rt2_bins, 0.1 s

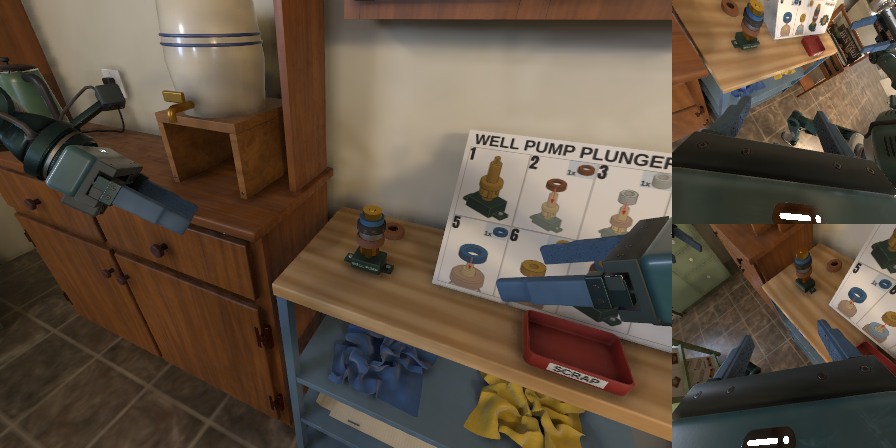R 373 -181 230, 57 57 -60, 67 -74 -8, 89. L 451 219 232, 10 -79 -60, -87 -37 34, 88. Base. Camera 118 5 442, 84 5 -54, 6 -100 0

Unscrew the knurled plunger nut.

0 139 132 122 124 131 117 93 130 118 126 141 129 127 112 128 128 128
